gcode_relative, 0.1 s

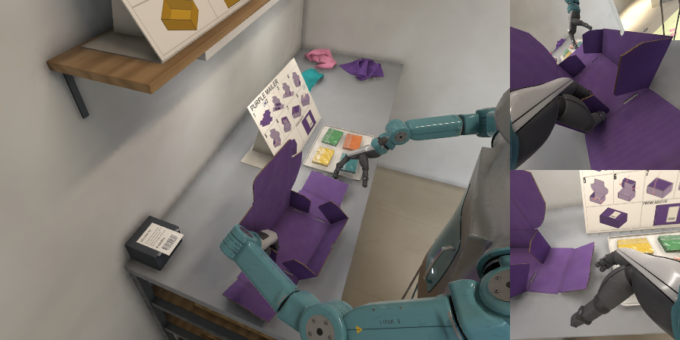R 427 -274 831, -5 68 -73, 93 -24 -28, 96, tips 15 -12 123, 21 106 124, 4 107 125. L 533 126 799, -7 -1 -100, 0 100 -1, 0, tips 22 -42 122, 24 -54 124, 5 -53 123. Base. Camera 279 606 1667, 38 -62 -68, -86 -50 -2

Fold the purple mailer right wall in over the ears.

T1 G91 G1 X-0.1 Y11.3 Z-3.5 A-0.5 B-0.1 C-0.2 S96.0
